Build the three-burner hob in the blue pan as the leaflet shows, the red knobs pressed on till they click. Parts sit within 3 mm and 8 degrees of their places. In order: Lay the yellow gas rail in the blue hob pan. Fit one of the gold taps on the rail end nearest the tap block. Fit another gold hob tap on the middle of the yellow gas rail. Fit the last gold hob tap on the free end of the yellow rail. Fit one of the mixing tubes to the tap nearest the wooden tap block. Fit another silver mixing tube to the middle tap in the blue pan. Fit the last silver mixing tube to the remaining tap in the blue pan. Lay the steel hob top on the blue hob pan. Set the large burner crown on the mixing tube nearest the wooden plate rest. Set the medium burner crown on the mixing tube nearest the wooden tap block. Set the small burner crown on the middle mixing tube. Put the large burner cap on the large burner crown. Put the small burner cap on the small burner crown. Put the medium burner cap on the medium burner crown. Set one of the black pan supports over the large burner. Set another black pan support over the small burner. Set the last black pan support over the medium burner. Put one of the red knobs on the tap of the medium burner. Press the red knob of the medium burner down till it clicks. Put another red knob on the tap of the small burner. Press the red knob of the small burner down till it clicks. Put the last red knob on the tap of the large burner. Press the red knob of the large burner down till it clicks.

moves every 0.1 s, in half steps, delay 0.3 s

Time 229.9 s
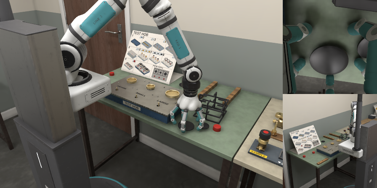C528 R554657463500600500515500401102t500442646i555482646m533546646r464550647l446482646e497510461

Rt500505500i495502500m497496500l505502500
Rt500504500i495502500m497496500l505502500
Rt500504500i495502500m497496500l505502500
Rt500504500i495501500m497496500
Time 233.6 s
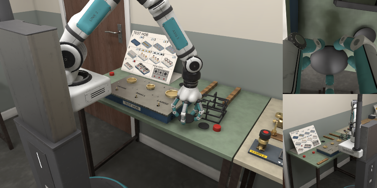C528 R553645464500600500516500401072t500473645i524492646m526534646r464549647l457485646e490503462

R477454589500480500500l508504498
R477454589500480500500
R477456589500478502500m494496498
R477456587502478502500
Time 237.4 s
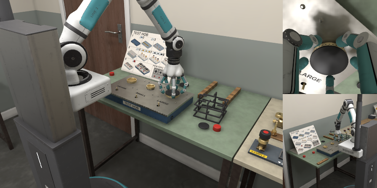C528 R542640513500600500553500415089t500462646i533489646m530540646r460556647l450484646e482500483

Rt500488500i513496500m507510500r493509500l489497500
Rt500489500i512496500m506509500r494508500l489497500
Rr497504500l493498500
Rm501502500l498499500
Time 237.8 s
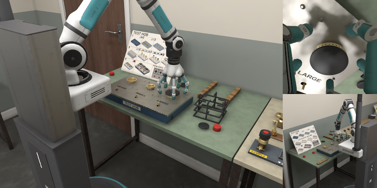C528 R542640513500600500553500415122t500441646i555482647m538552647r451567647l436479647e482500483

Rr501499500l501500500
Rm499498500r501498500l502501500
Rm498498500r502498500l503501500
Rm498497500r502498500l503501500
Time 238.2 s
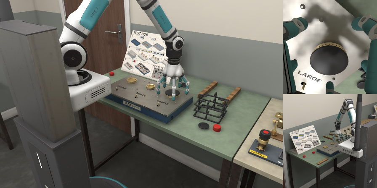C528 R542640513500600500553500415138t500432646i564479647m543559647r447573646l428477647e482500483

Rl503501500
Rm499498500r501498500l503501500
Rr501498500l503501500
Rr501498500l503501500
Rr502498500
Rr502498500
Rr502498500
Rr501498500
Rr501498500
Rr501498500
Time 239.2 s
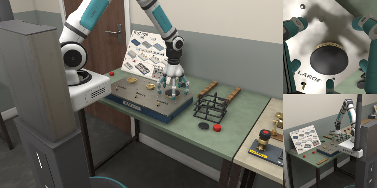C528 R542640513500600500553500415129t500432646i565479647m541555647r453565647l435479647e482500483

R500492498r502498500
R500470496r502498500
R502454490500502500500i498501500m498498500r500499500l502501500
R511456472500506500500t500504500i495502500m496495500r502497500l506502500
R522468449500510500500t500507500i491503500m495493500r504495500l509503500
R532482427500514500500t500510500i490503500m494492500r506492500l510503500
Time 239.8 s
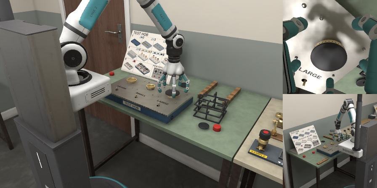C528 R542636512500600500553500415126t500432646i565479647m540555647r455562647l435479647e480499482

R539492413500518500500i489503500m493491500r506491500l510503500
R543496407500518500500t500505500i489503500m493491500r506491500l511503500
R541496407500518500500t500504500i491503500m494491500r506491500l510503500
R539496409498520500500t500505500i495502500m497496500r507491500l505502500
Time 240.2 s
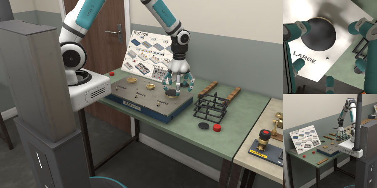C528 R548630500500600500545500411109t500440646i555482647m535547647r460556647l445482647e478496476

R541494409498520500500t500508500i497501500m498497500r507491500l503501500
R541494407500518498500t500505500i498501500r507491500
R539498409500518498500t500505500r503496500
R537504417498518500500t500501500l501500500
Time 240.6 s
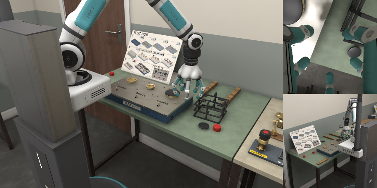C528 R557629480499600500532500405089t500446647i546485647m528539647r467545647l454485647e483498469

R532510427498514500500t500504500i494502499m496494499r503496499l507502499
R522524449500510500500t500502500i499500500m500499500r501498500l501500500
R511538468500506498500i501500500m501501500l499500500
R505550484498504498500
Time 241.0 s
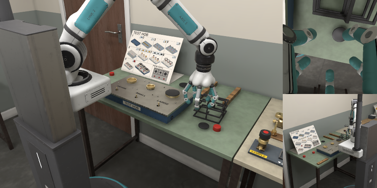C528 R566630461500600500519500402080t500452647i544486647m528538647r471539647l456485647e488501461

R500556492m501501500
R500556498
R498544500
R498522500
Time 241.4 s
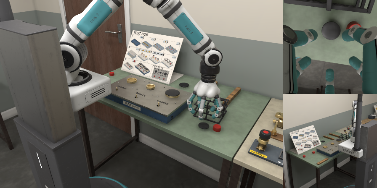C528 R569639455500600500514500401077t500453647i544486647m527537646r472538647l456486646e494506457

hold
hold
hold
R498498500
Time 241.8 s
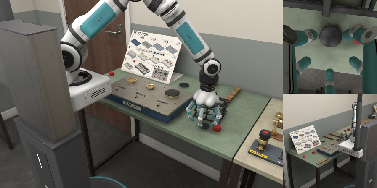C528 R569647455500600499514499401077t500453647i544486647m528537646r472538647l456486646e499511457

hold
R496498502
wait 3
R500512498
R502528498502500500500
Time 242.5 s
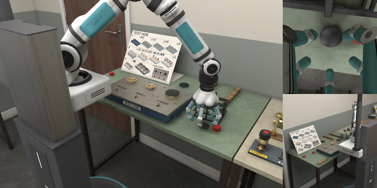C528 R569647455500600499514499401077t500453647i544486647m528537646r472538647l456486646e498511457

R502532498
R500528498
R498526500
R498524500
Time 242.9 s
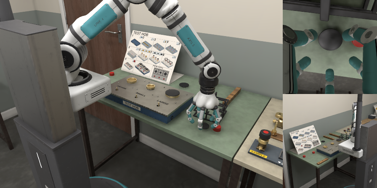C528 R570651455500600500514500401077t500453647i544486647m528537646r472538647l456486646e500513457

R498514500
hold
hold
Rt500502500i498500500m499499500r502499500l501500500
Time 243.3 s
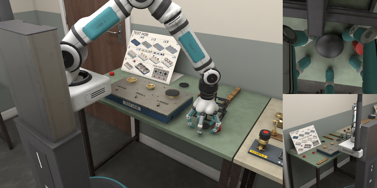C528 R570657455500600500514500401077t500453647i544486647m528537646r472537647l456486646e503517457

Rt500505500i495501500m497497500r503496500l505501500
Rt500505500
Rt500505500i495502500m497496500r503496500l504502500
Rt500505500i495502500m497496500r503496500l504502500
Rt500505500r503496500l504502500
Rt500505500i495501500m497496500r503496500l504501500
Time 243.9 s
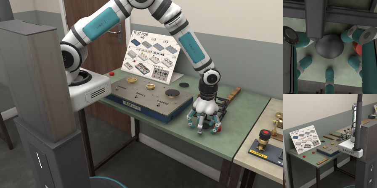C528 R570657455500600500514500401071t500457647i541487647m525535646r474536647l459486646e503517457

Rt500505500i495501500r503496500l504501500
Rt500505500i495501500m497496500r503496500l504501500
Rt500505500i495502500m497496500r503496500l504501500
Rt500505500i495502500r503496500l504501500
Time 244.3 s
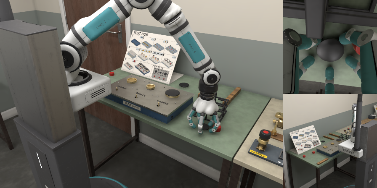C528 R570657455500600500514500401061t500463647i536488647m522531646r476532647l464488646e503517457

Rt500505500i495502500m497496500r503496500l504501500
Rt500501500i495502500m501500500r503496500l504502500
R496500500t500499500i499500500m501500500r503496500l504502500
Rr501500500l505502500
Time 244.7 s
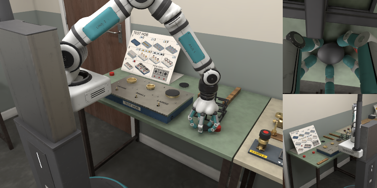C528 R570657455500600500514500401050t500469647i532490647m519527646r479528647l468490646e503517457

Rt500504499i495501499m497496499r503497499l503501499
Rt500508497i490503496m494492497r505493497l507502497
Rt500509497i488504495m493491496r506491496l508503496
Rt500507497
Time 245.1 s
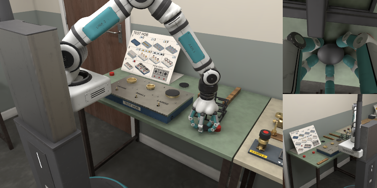C528 R570657455500600500514500401048t500469647i531490647m520527647r482526647l472491647e503517457

Ri490503496r505492496
Rl508502496
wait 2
R498472500
R498444500
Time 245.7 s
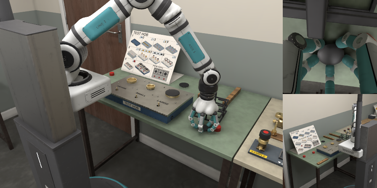C528 R570657455500600500514500401045t500472646i529491646m518526646r482525646l473491646e503517457

R496428504
R490428510500498500500
R479436523500494500500
R469446539500490500500
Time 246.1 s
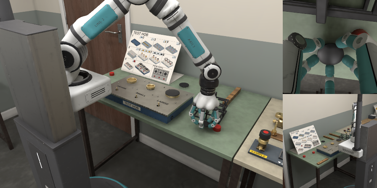C528 R570650455500600500514500401045t500472646i529491646m518526646r482525646l473491646e501513457

R454458559500486500500
R444466574500482500500
R437470582500480500500l508503497
R437472582500480502500
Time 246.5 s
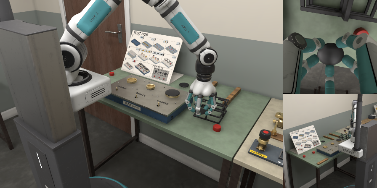C528 R565637461500600500520500402045t500472646i529491646m518526646r482525646l473491646e492505459

R437472582500482502500
R437472582500482500500
R437472582502480500500
R437472582502480502500
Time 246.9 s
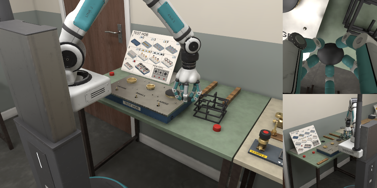C528 R552631479500600500534499406045t500472646i529491646m518526646r482525646l472491646e482497466

R437472582500480502500
R437474582500480500500
R439472580502480500500
R439472580502480502500
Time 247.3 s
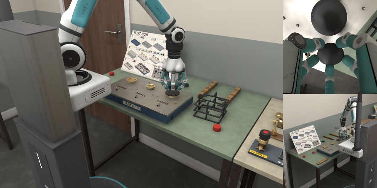C528 R538625498500600499547499412045t500472646i529491646m518526646r482525646l472491646e471491472

R439472582500482502500
R439476580500482502500
R446484570502482500500l507504497
R456496557502486500500
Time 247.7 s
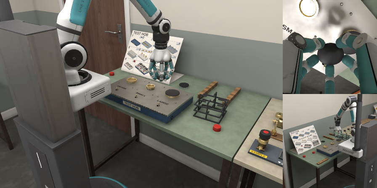C528 R525619516500600499560499420045t500472646i529491646m518526646r482525646l472491646e461488476

R473518533502492502500
R490536512
R500526498
R502508496
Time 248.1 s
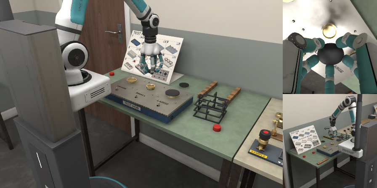C528 R514618530501600499569499428045t500472646i529491646m518526646r482525646l472492646e456487479

hold
hold
hold
hold
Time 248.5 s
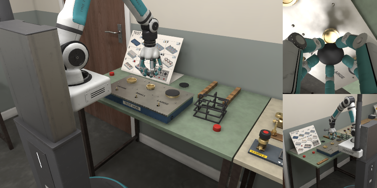C528 R513622531500600500569500428045t500472646i529491646m518526646r482525646l472492646e459489482

hold
R500498496
Ri491504496r506492496l507502497
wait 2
R500522498
R502546498
R502556496
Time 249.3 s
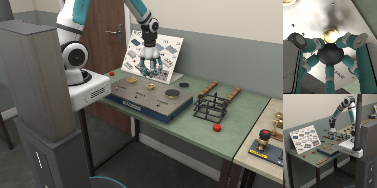C528 R513622531500600500569500428045t500472646i529491646m518526646r482525646l472491646e459489482

R502552496
R500542498
R500528498
R500520498
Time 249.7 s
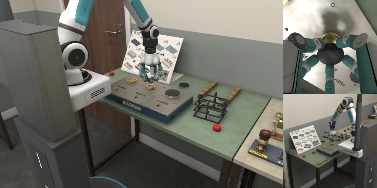C528 R514632531500600500569500428045t500472646i529491646m518526646r482525646l472491646e463491486

R498518498
R498510498
hold
hold
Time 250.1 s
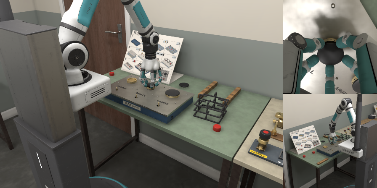C528 R514639531500600500569500428045t500472646i529491646m518526646r482525646l472491646e467495490

R500500498
Rt499505498i493502498m496493497r504494498l505502498
Rt500502499i498501499m499498499r502498499l502501499
Rt500499500i501500500m500501500r500501500l499500500
Rm500501500
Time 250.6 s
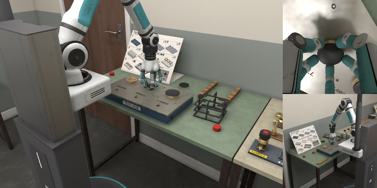C528 R514640531500600500569500428045t500472646i529491646m518526646r482525646l472491646e468495490

Rt500499500i501500500m500501500r499500500l499500500
Rt500499500m501501500r499501500
Rt500497500i503499500m502502500r498502500l497499500
Rt500493500i506498500m504505500r496505500l494498500
Rt500492500i506498500l493497500
Ri504498500m502502500r498503500
hold
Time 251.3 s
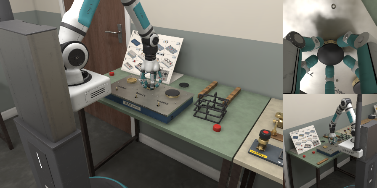C528 R514640531500600500569500428050t500469647i531490647m520528647r480527647l470491646e468495490

hold
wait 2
R504478500
R514458506500504500500t500498500i502499500m501501500r499502500l498499500
R537460525500510500500t500497500i504499500m502503500r498503500l496499500
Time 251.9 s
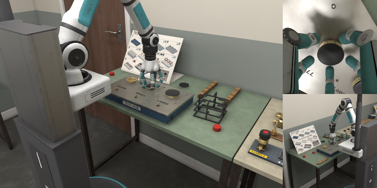C528 R514640531500600500569500428062t500461647i537488647m523532647r477531647l463488646e468495490

R563476544500518500500t500497500i503499500
R578484553500520500500
R580484555500522500500
R580484555500522500500
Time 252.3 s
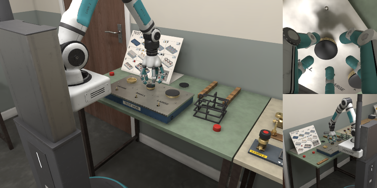C528 R518633533500600500567500426065t500459647i539487647m524533647r476533647l462487646e467494489

R580484555500522498500
R580484555500522498500
R578484555500522498500
R578486555502522498500
